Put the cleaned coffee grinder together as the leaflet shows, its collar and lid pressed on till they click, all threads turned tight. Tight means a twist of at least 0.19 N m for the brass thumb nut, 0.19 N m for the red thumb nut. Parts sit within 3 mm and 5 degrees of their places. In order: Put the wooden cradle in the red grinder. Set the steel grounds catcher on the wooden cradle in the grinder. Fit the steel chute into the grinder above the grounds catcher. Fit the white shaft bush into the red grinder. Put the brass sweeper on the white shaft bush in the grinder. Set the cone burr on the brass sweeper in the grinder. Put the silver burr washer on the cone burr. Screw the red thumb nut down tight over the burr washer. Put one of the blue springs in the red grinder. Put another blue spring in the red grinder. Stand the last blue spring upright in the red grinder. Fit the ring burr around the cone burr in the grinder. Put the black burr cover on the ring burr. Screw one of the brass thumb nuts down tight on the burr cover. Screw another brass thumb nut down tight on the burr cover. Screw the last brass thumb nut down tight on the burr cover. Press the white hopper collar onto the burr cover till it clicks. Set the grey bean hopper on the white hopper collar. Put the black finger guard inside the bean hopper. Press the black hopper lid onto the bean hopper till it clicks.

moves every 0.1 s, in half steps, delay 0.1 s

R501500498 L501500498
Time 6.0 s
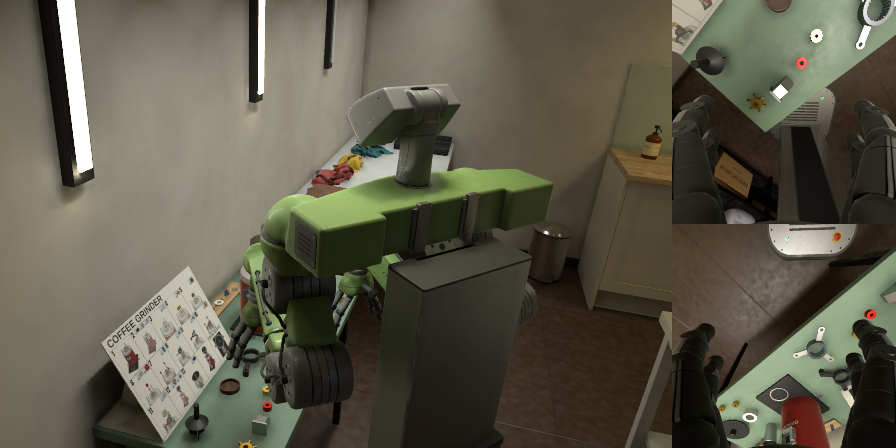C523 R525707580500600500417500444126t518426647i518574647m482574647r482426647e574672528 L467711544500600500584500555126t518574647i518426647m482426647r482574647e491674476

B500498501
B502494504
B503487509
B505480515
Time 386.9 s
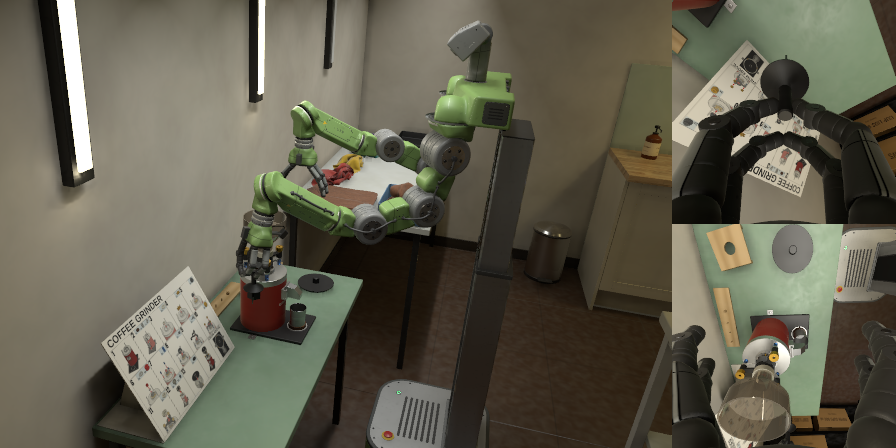C523 R480661702500600500597500475126t518419643i518581643m482581643r482419643e551622721 L450684602478597487552500415009t518513646i518488645m482494643r482506643e533655626

L499388584500528498500
L497388585500530498500
L497390585502530500500
L500394588502528500500
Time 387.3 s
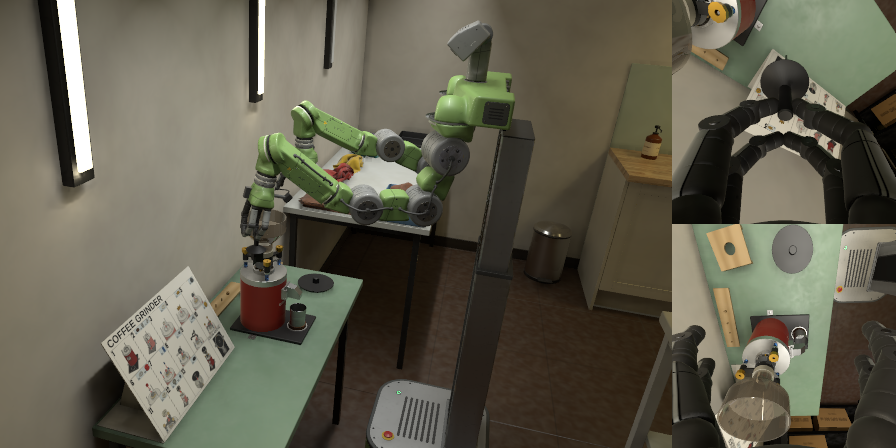C523 R480661702500600500597500475126t518419643i518581643m482581643r482419643e551623721 L449662619477597491534500406009t518513646i518488645m482494643r482506643e530643632

L501402596502528500500
L504418608500530498500
L506438618500528500500
L507470623500524500500
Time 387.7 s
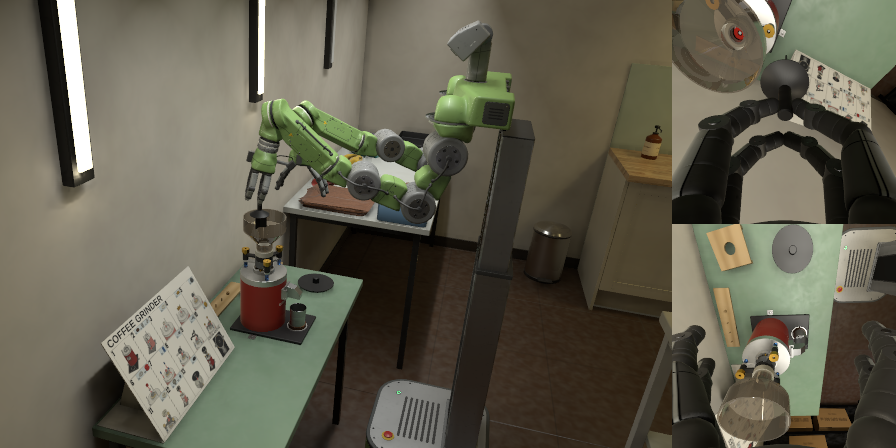C523 R480661702500600500597500475126t518419643i518581643m482581643r482419643e552622721 L449644640476597496514500401009t518513646i518488645m482494643r482506643e528627639

L506498618502520500500
L507526587502514500500
L505546550500508502500
L505580521
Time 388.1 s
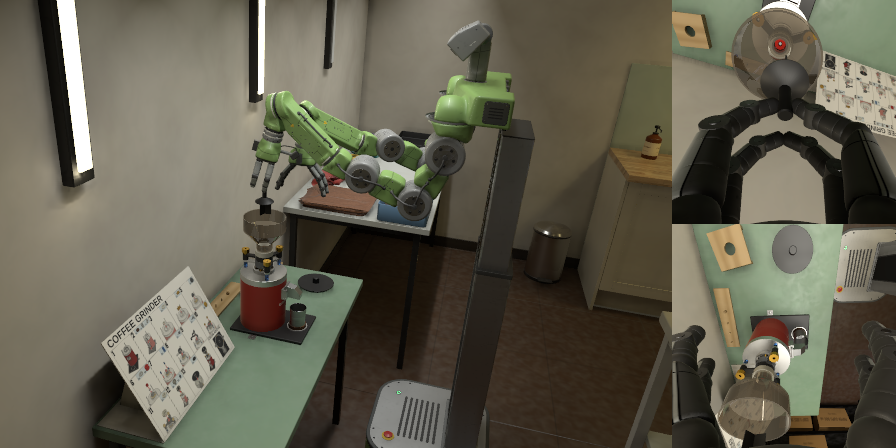C523 R480661702500600500597500475126t518419643i518581643m482581643r482419643e552623721 L450645661476597499501500400009t518513646i518488645m482494643r482506643e528626649

L503602505
L504598499502500500500
L504574499
L504540501
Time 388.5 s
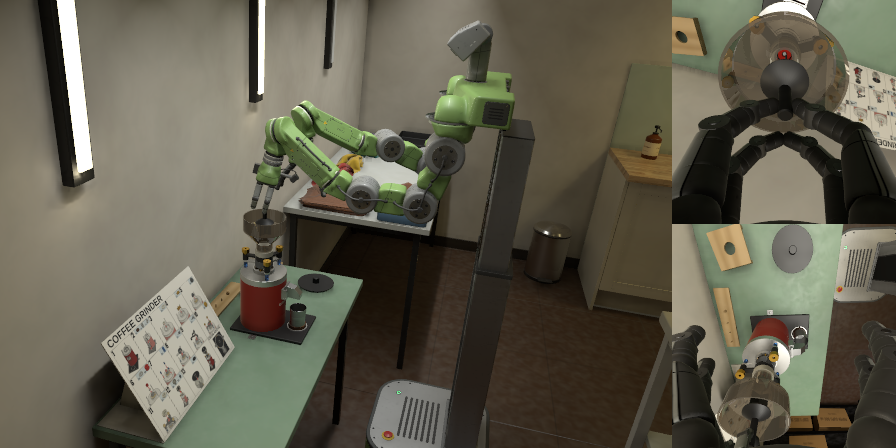C523 R480661702500600500597500475126t518419643i518581643m482581643r482419643e552623721 L450664662476597500501500400009t518513646i518488645m482494643r482506643e530642650

hold
hold
hold
L502498500
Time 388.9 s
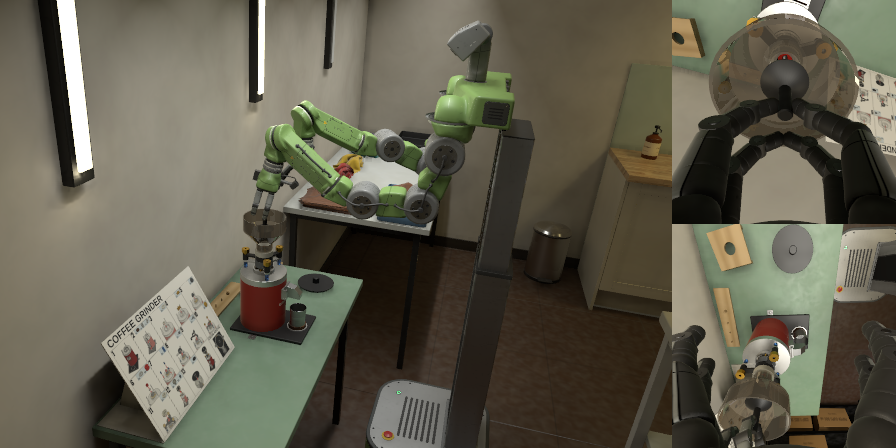C523 R480661702500600500597500475126t518419643i518581643m482581643r482419643e552623721 L450668662476597500501500400009t518513646i518488645m482494643r482506643e531646650

hold
L502500502
L502502502
L502506502
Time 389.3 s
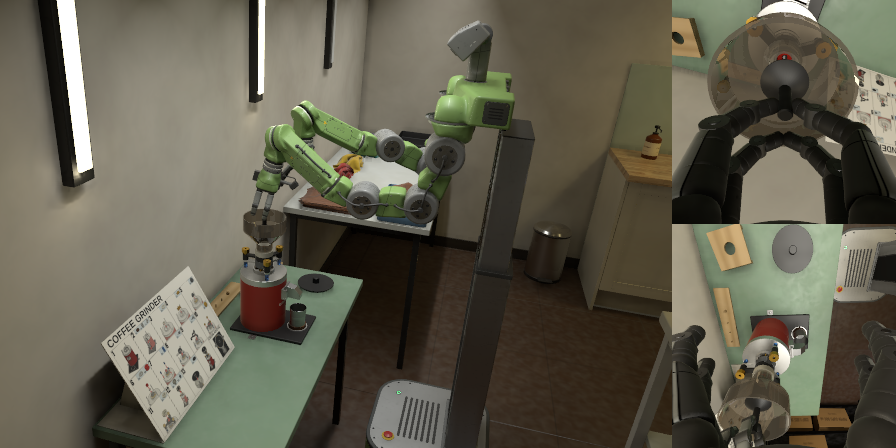C523 R480661702500600500597500475126t518419643i518581643m482581643r482419643e552623721 L450668662476597500501500400009t518513646i518488645m482494643r482506643e530646650

L502512502
L504518501
L504522501
L504522501
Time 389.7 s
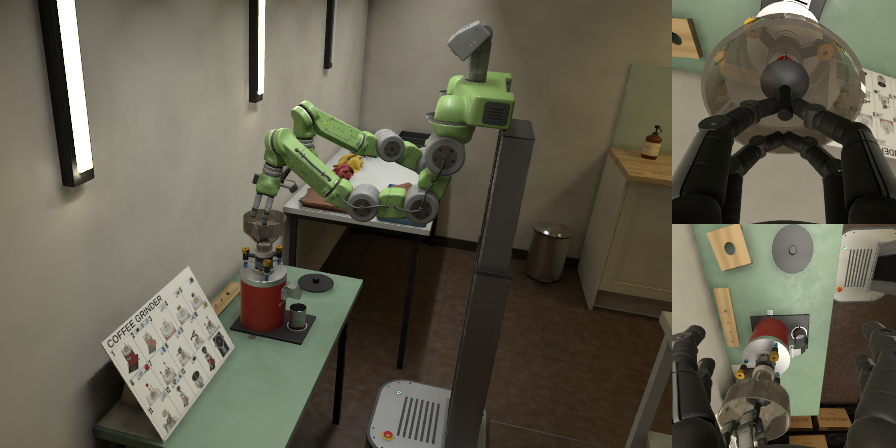C523 R480661702500600500597500475126t518419643i518581643m482581643r482419643e552623721 L450671662476597500501500400009t518513646i518488645m482494643r482506643e531648650

L502520502
L502516502
hold
hold
